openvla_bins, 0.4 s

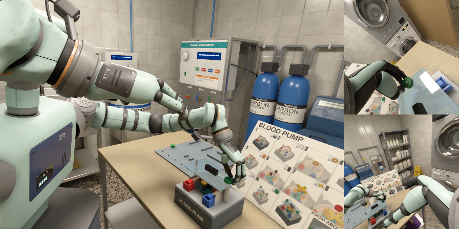R -30 -15 327, 19 32 93, 95 17 -25, 81, tips 13 -10 103, 18 89 104, 3 90 105. L 180 196 630, -3 96 27, -67 -23 71, 5, tips 5 -35 99, 20 -55 106, 5 -50 105. Base. Camera 516, 5 -96 -28

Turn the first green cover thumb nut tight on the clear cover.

127 128 128 128 128 128 255 128 128 128 128 128 128 128 128 128 128 128 128 128 128 128 114 130 133 130 128 124 128 128 124 128 128 128 128
